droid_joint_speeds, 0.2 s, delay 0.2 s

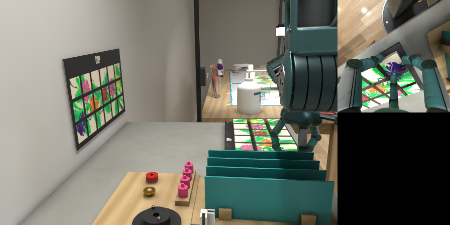R joints 91 -22 116 -31 -74 -116, 32 -201 31, 8 0 -100, 87 49 7, 50, tips 0 -36 152, 25 15 151, -30 18 152. Torso joints 838. Base. Camera 205 553 366, 20 -94 -27, -98 -19 -5

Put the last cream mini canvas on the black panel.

[0.00, -0.01, 0.02, 0.00, -0.02, -0.01, 0.63, 0.000, -0.010, 0.001, 0.004, 0.007, 0.001, -0.001, 0.005, 0.000, 0.000, 0.000, 0.000, 0.00]
